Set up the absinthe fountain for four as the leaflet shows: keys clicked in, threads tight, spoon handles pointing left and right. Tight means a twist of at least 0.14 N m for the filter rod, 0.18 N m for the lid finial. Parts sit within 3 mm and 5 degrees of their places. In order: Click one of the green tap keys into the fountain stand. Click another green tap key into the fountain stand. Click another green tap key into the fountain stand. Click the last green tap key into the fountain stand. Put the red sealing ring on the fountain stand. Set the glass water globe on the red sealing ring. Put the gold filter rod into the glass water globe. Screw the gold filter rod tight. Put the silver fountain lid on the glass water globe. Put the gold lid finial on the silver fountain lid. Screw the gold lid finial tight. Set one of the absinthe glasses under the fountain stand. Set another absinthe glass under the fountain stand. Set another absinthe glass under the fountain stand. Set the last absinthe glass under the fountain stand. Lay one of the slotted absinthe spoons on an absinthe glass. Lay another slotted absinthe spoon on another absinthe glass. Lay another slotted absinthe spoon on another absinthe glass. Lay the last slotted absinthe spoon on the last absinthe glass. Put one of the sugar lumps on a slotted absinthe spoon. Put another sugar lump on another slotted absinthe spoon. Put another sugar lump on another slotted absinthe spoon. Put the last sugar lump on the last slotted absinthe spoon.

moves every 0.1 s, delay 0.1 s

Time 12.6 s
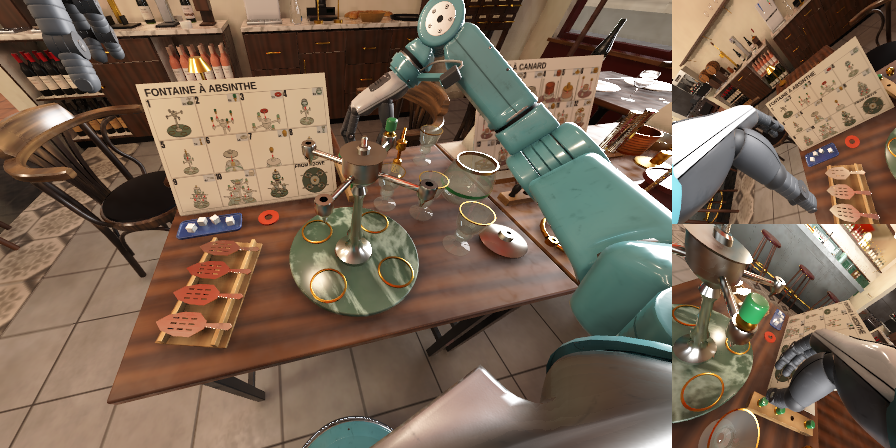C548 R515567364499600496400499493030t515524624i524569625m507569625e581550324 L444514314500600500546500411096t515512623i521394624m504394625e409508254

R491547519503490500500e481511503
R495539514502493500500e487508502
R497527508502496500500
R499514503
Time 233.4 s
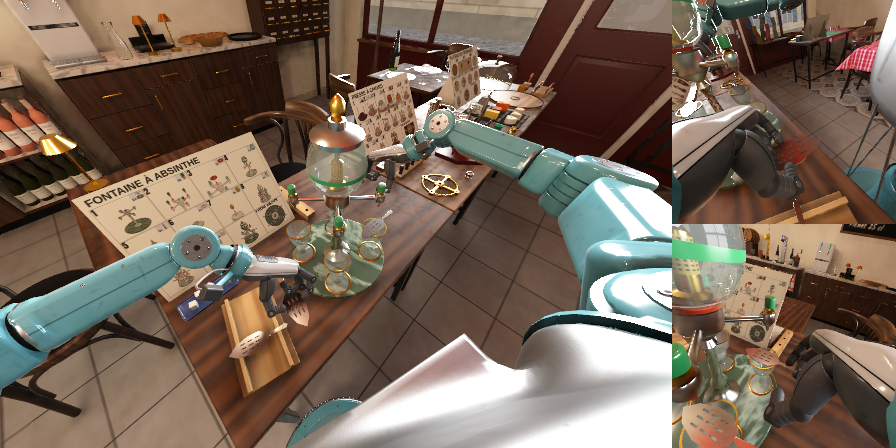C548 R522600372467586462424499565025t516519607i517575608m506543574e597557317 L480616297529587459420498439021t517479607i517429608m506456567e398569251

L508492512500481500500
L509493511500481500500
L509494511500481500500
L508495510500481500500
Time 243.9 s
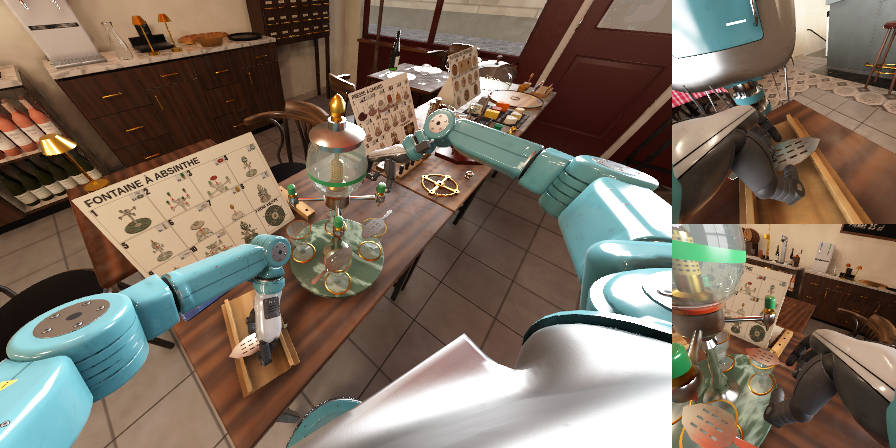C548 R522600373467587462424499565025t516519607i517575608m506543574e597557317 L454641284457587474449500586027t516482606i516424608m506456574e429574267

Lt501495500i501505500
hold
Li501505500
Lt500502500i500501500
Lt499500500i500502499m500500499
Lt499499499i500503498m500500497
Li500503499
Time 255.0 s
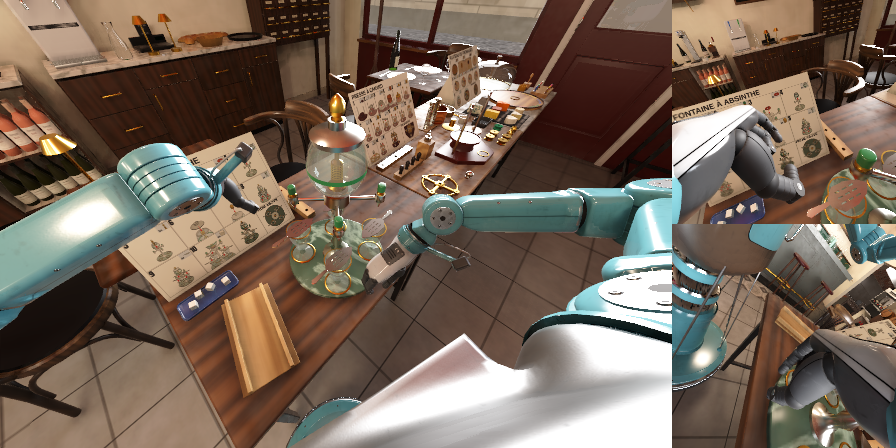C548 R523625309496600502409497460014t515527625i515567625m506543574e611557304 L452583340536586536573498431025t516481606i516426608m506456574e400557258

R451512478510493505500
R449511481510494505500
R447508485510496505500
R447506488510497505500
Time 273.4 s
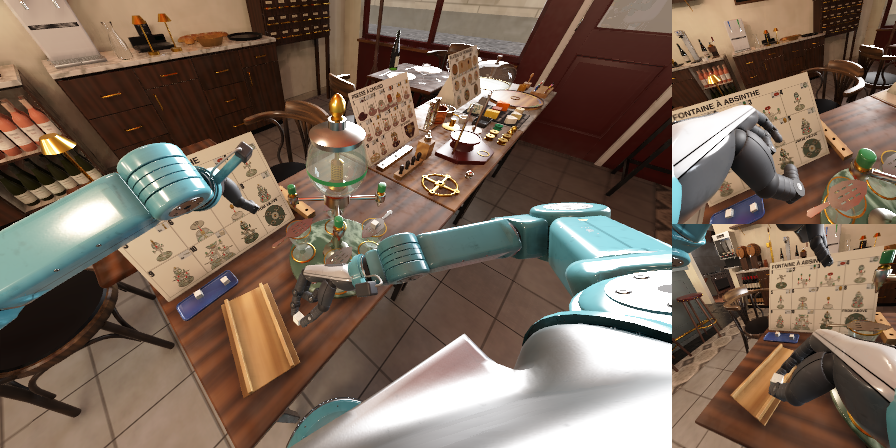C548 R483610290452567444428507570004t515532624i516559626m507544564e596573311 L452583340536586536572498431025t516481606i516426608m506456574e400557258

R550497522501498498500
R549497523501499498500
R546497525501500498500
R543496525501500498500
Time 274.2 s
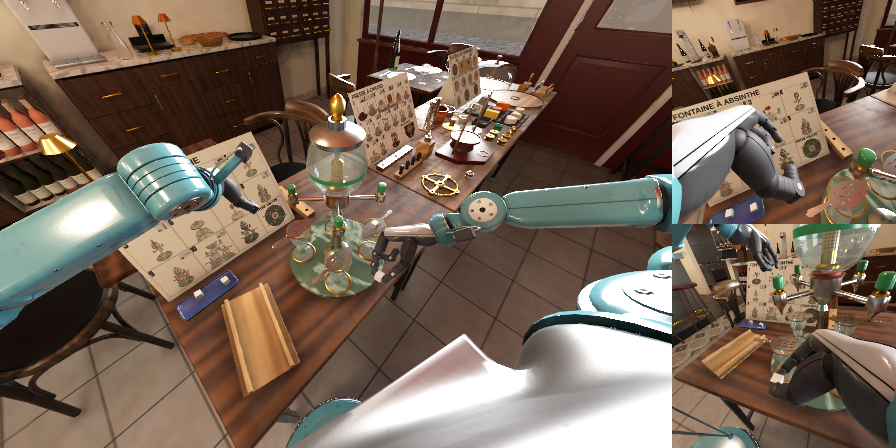C548 R526607313457572446427508568004t515532624i516559626m507544564e621541293 L452583340536586536572498431025t516481606i516426608m506456574e400557258

R535493541503500498500
R529493546503500498500
R518493550503500498500
R505491553504500499500
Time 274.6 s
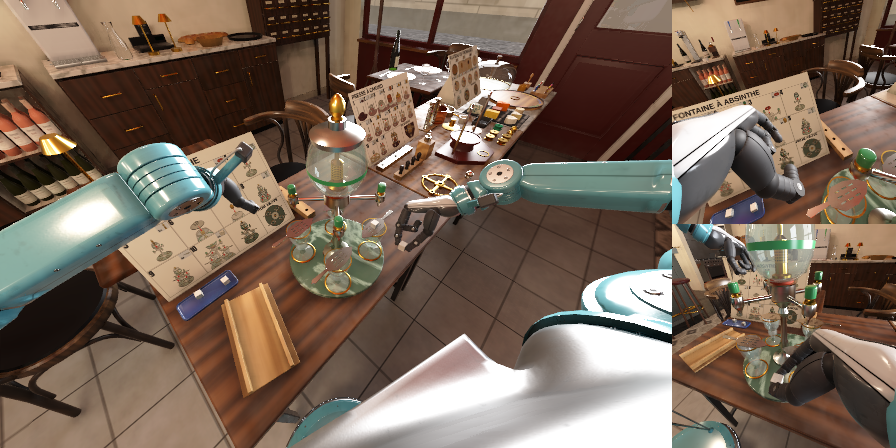C548 R540604332459576449427507569004t515532624i516559626m507544564e622538291 L452583340536586536573499431025t516481606i516426608m506456574e400557258

R491491552504500499500
R479492550504500499500
R470494546503500499500e472517534
R464495542503500500500e467513535
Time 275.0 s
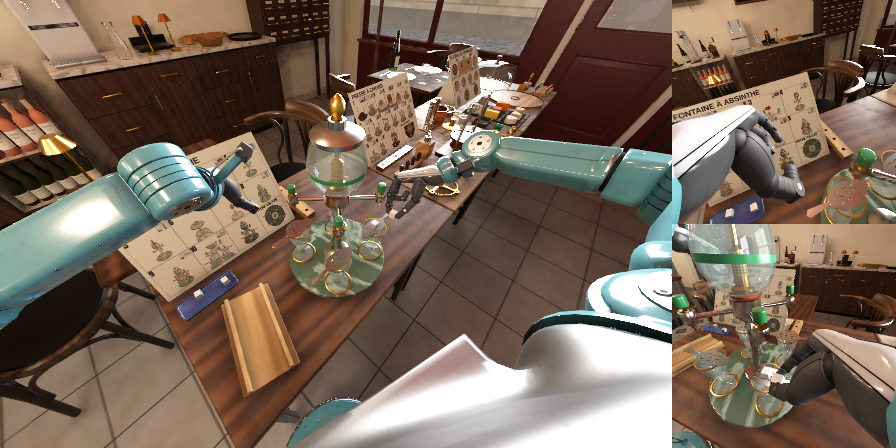C548 R535601354460578453427504569004t515532624i516559626m507544564e615546302 L452583340535586536573499431025t516481606i516426608m506456574e400557258

R459496538504500500500e464510534
R455500534t502507498m500501500e461511531
R451504528503500500500
R449509521503500500500
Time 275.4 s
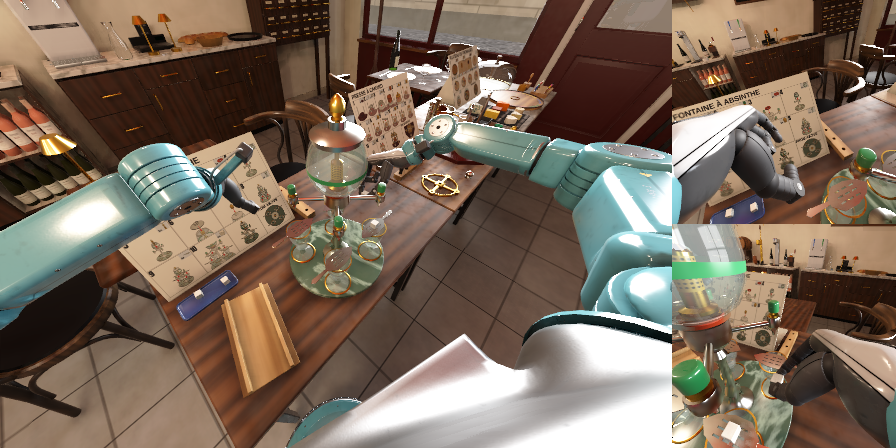C548 R517600370460580455427501568004t515532624i516559626m507544564e599552317 L452583340535586536573499431025t516481606i516426608m506456574e400557258

R457513511503499500500
R469515501
R483512496
R494506497501500500500
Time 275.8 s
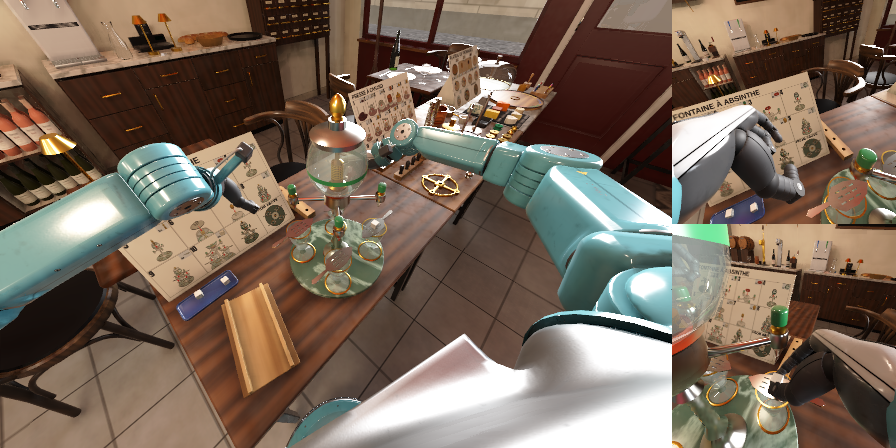C548 R501605373460581457426500567005t516532624i516559626m507545564e585556324 L452583340535586536573499431025t516481606i516426608m506456574e400557258

R499502499
hold
hold
R499503501
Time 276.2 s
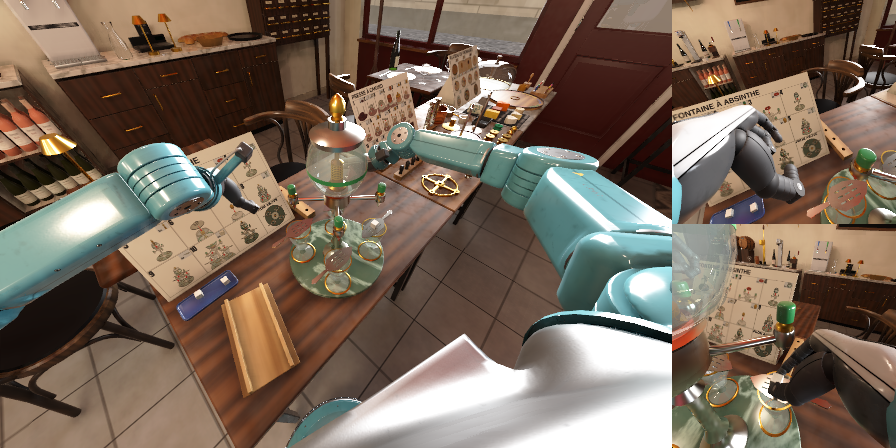C548 R500606373460581457426499567005t516532624i516559626m507545564e584557324 L452583340536586536572499431025t516481606i516426608m506456574e400557258

R498507503500500501500
R497509504
R498508502
R500505500
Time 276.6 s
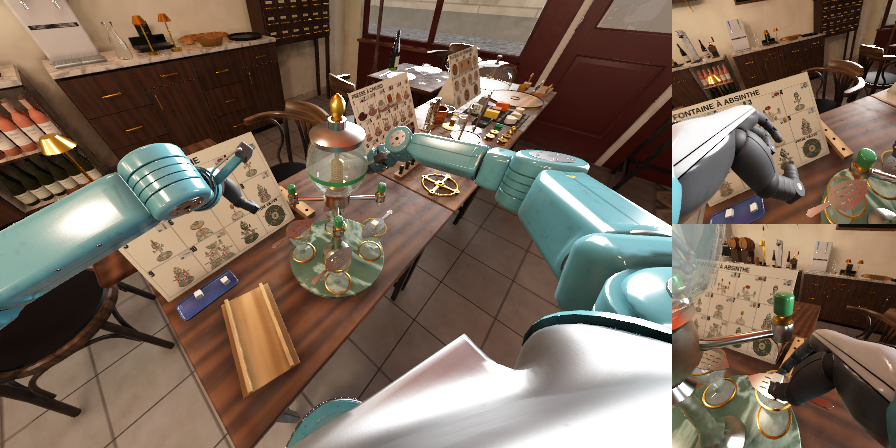C548 R499609374460581457426498567005t516532624i516559626m507545564e582559325 L452583340536586536573499431025t516481606i516426608m506456574e400557258

R501502500501500500500
hold
hold
hold
hold
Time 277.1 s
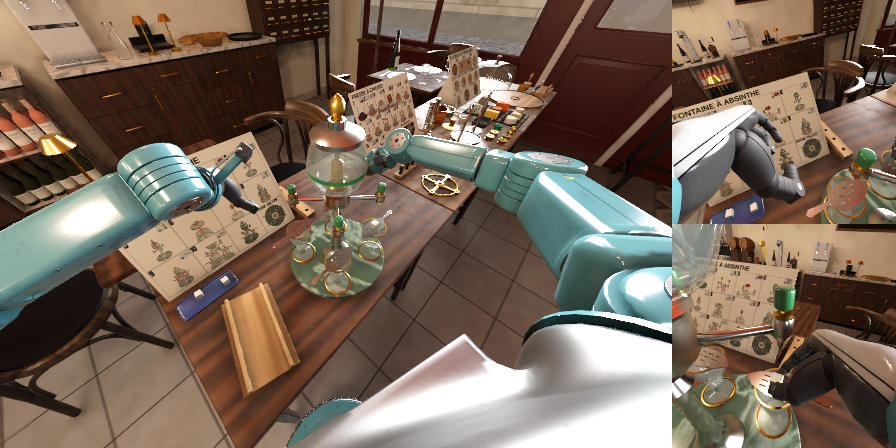C548 R500610374460581458426498567005t516532624i516559626m507545564e582559325 L452583340536586536573499431025t516481606i516426608m506456574e400557258

Lt501500501i500498502
Lt502505509i499492511
Lt503515516i498480516
Rt499507498 Lt498525515i499474512
Lt499524508i500480505
hold
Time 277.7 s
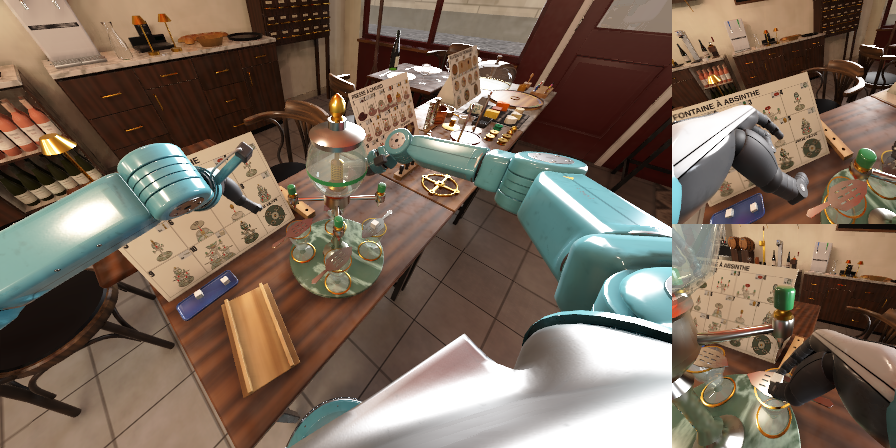C548 R500610374460581458426498567005t516532624i516559626m507545564e582559325 L452583340536586536573499431051t518496622i514405624m506456574e400557258

Lt499506499i501497499
Lt498503499
hold
Li500497499
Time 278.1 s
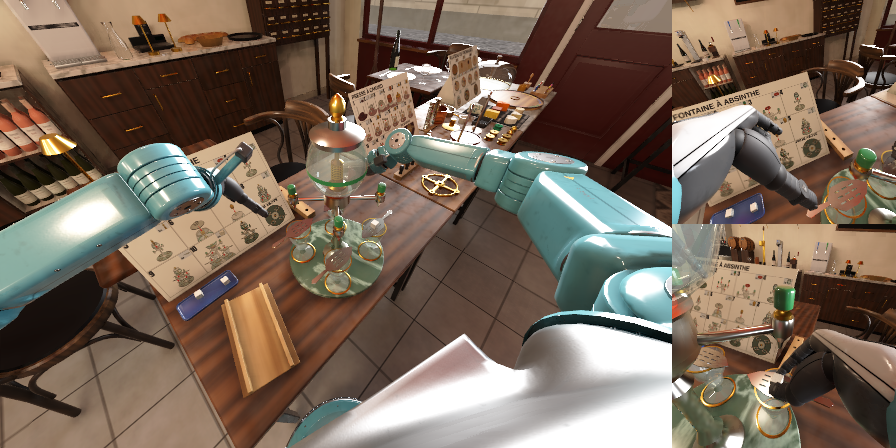C548 R500610374460581458426498567005t515532624i516559626m507545564e582559325 L452583340536586536573499431069t516511623i515398625m506456574e400557258

hold
hold
hold
Rt500506499i501493498
R499500500499501499500t500502499i500497499 L499501499t500493501i500504501
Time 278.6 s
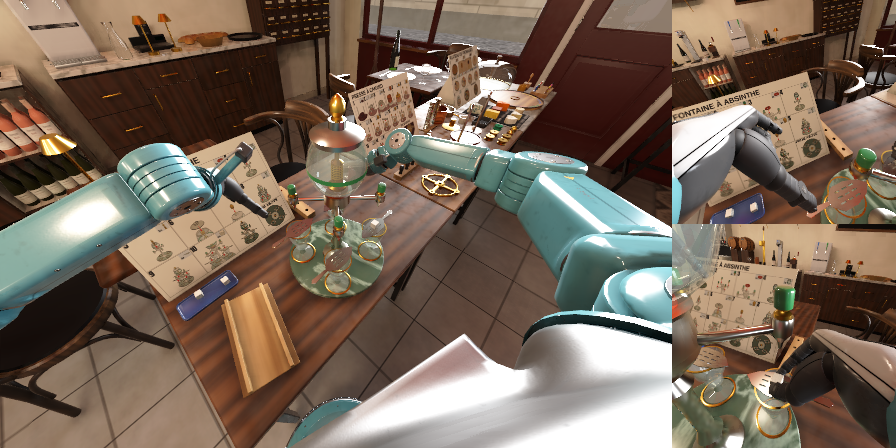C548 R500610374460581458426498567005t515532624i516559626m507545564e582559325 L452583340536586536573499431071t515512623i515396624m506456574e400557258

Rt500499500i500501500 L494508495501499500500t500487501i500509501
Rt500499500 L488518491t500485501i500512501
Rt500499500i500502500 L480529486502499499500t500487500i500507499
R500500500t500498500i500503500 L475536483503499498500t500487500
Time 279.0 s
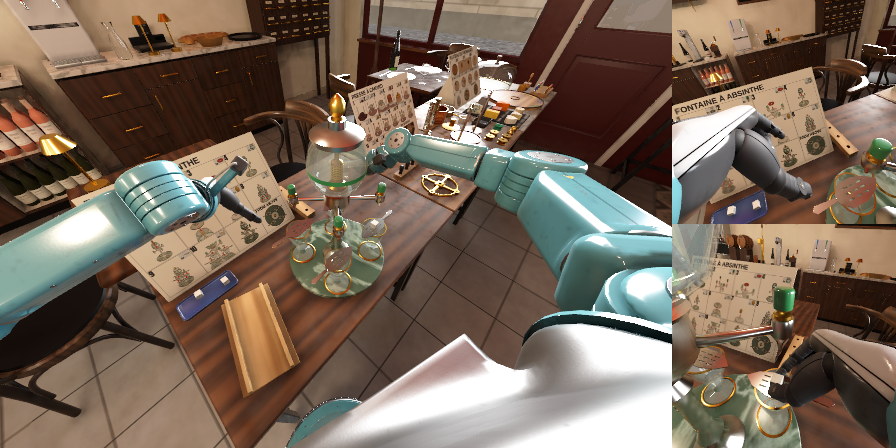C548 R499610374460581458426499568007t515530624i516560626m507545564e582559325 L448588338535586537573499432051t515498624i515409627m506456574e398560255

R501495501t500495500i499505500 L472541483502499498500t500487500i500505499e480520466
R502488502501499501500t500495500i499506500m500499505 L472543485501499499500t500487500i500510500e483516468
R503478503t500498500m500500504 L472543486501499499500t500489500i500511500e486516468
R503471502t500501500i500502499m500501504 L472543486501500499500t500491500i500511500e489516468
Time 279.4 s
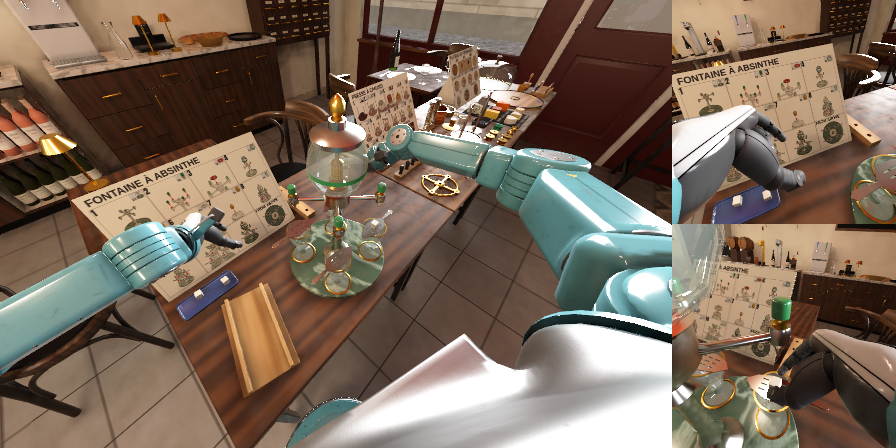C548 R500606375460581458426498567014t515526624i515565626m507544567e583558325 L437605331536584540574500433031t515483624i515417626m506456574e390568241

R501471501m499501504 L471541484501500498500t500492500i500512500e489513468
R500478500i500499500m499500502 L471540480501499498500t500500499i500504500e490511467
R500488501t500501500m500500502 L472540478502499499500t501487497i501515497m500500498e492511466
Rm500500502 L475537478502499499500t500498500i500504500m499500500e495510469
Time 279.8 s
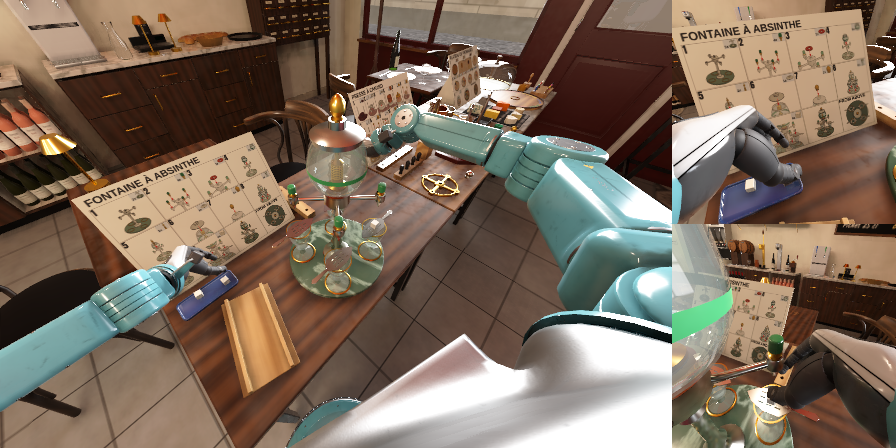C548 R501595375460581458426498567013t515527624i515566626m506545571e584553325 L425623323538583542575499433019t515476624i516428626m506456574e385574227

L485531486502499499500t501492499i501511498m500500499e499510481
L495523496502499499500t499504501i499497501m500500501
Rm500499501 L500513500
Li499496501
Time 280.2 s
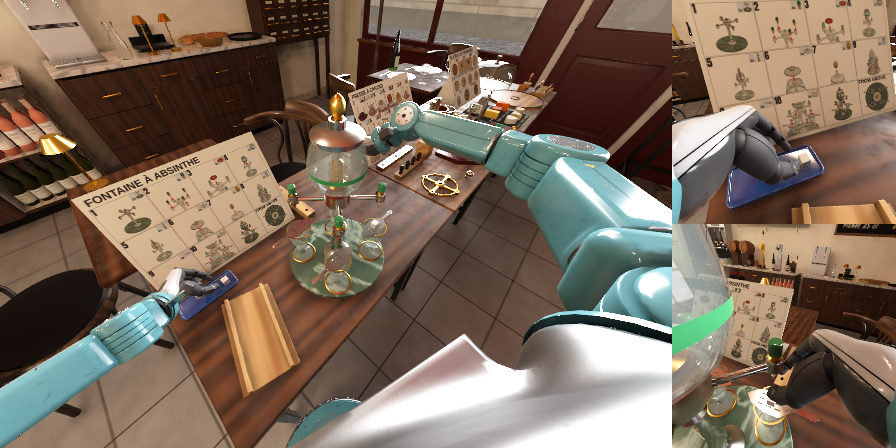C548 R501595375460581458426498567012t515528624i515566626m506545572e584553325 L419635318539581544575500434010t516471624i516435625m506457574e385578219

Rm500499501
Rm500500501
Rm500500501
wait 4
L505505505
L509509510
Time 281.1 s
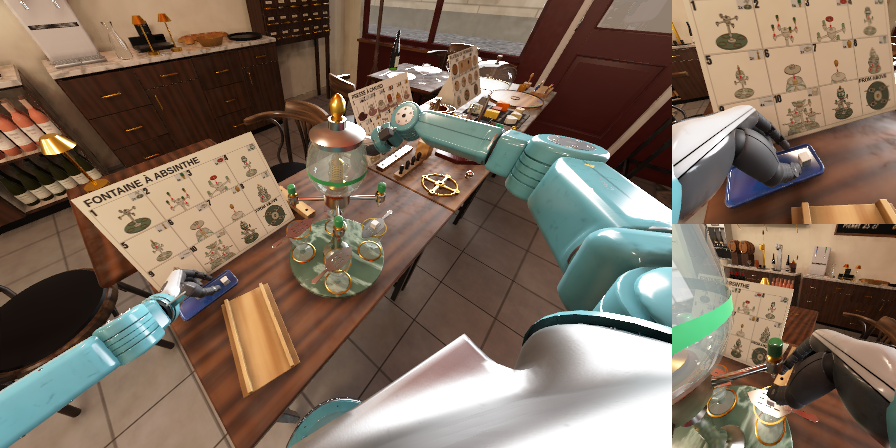C548 R501595375460581458426498567012t515528624i515566626m506544574e584553325 L419635318539581544575500434014t515474624i515433625m506456574e385579219

L510512511
L508511510
L505507506
hold
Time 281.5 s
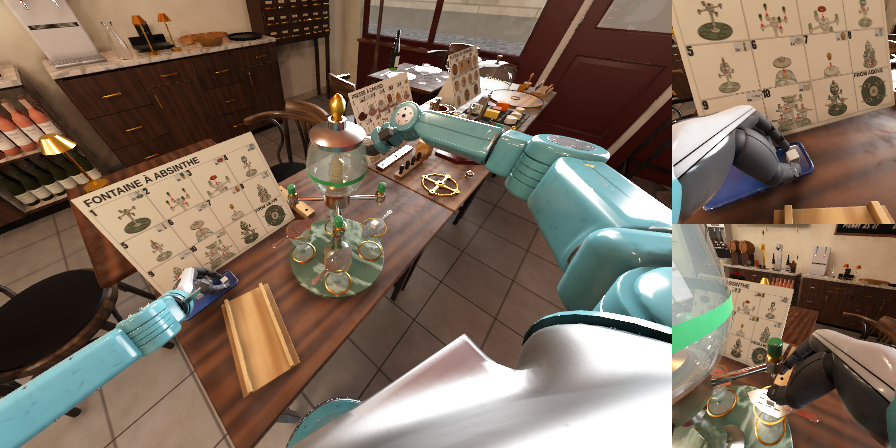C548 R500595375460581458426498567012t515528624i515566626m506544574e584553325 L423639323539581544575500434014t515474624i515433625m506456574e389583223

hold
Lt500498501i500503500
Lt500496501i500505500
Lt500496500i500505500
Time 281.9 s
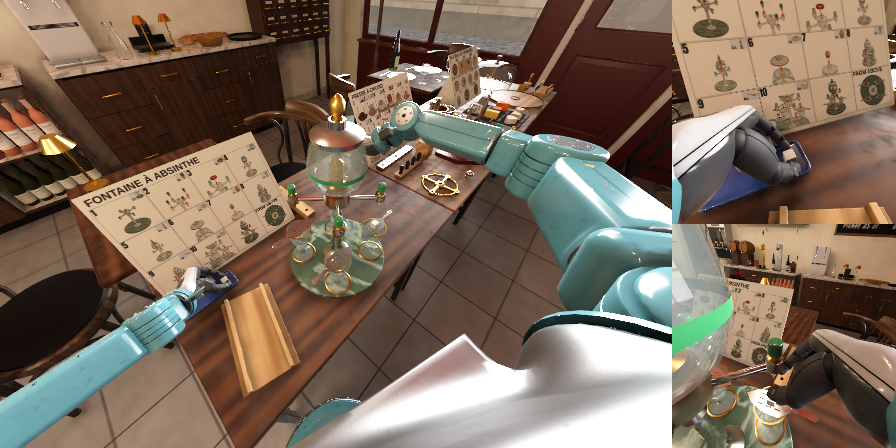C548 R500595375460581458426498567012t515528624i515566626m506544574e584553325 L423640323539581544575500434012t515472624i515434626m506457574e389583224

Lt500494500i500505500
Lt500494500i500505500
Li501505500
Lt500498499i500503499
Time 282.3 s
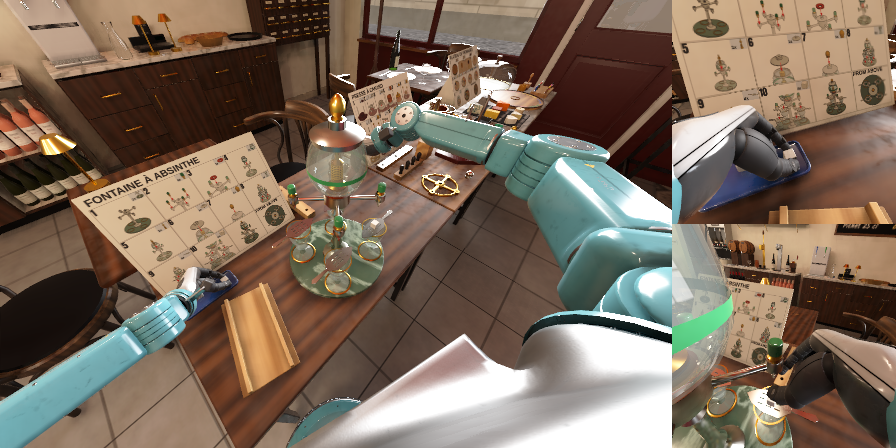C548 R500595375460581458426498567012t515528624i515566626m506544574e584553325 L423640323539581544575500434005t515467625i515439626m506457574e389583224

Lt500494497i501507497m500500497
hold
Lt500492498i501508498m500500497
Lt501492498m500500497
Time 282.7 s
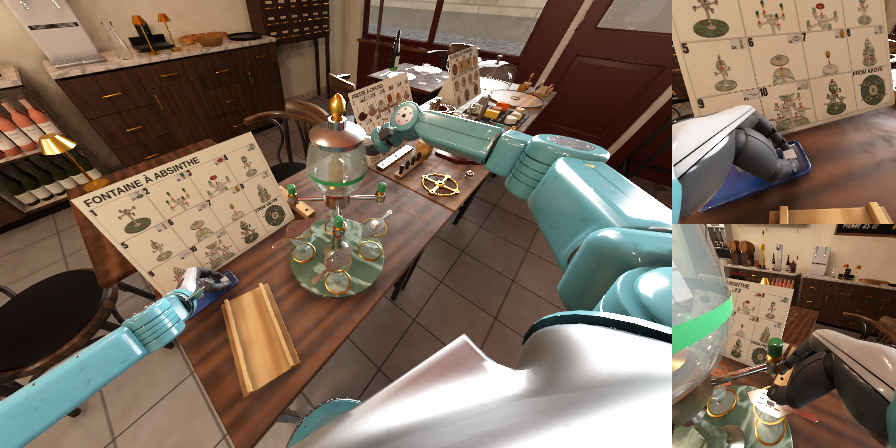C548 R500595375460581458426498567012t515528624i515566626m506544574e584553325 L423640323539581544575500434004t515468624i516441625m506456572e389583223

Lm500500497
Li501507498m500500497
L500498500
L500491500m500500497
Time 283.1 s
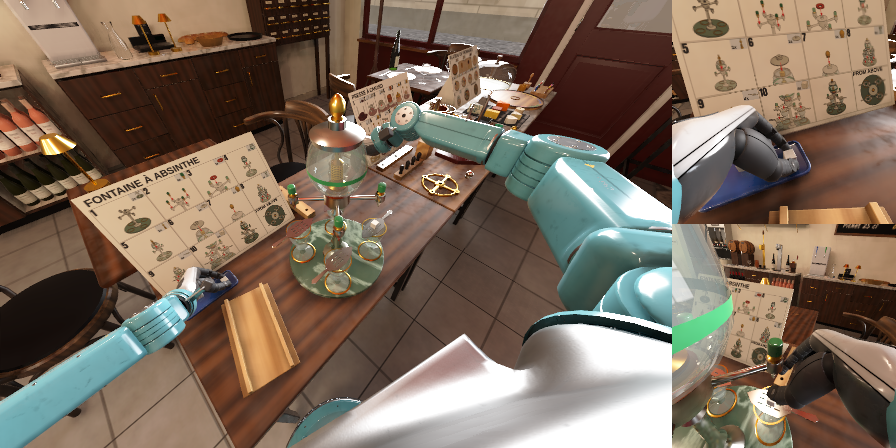C548 R500595375460581458426498567012t515528624i515566626m506544574e584553325 L423640323539581544575500434004t515467624i516441626m506456568e389583223

L502482501
L511474507499500500500e498490511
L521470514m500499498e503491522
L530472520e510494529
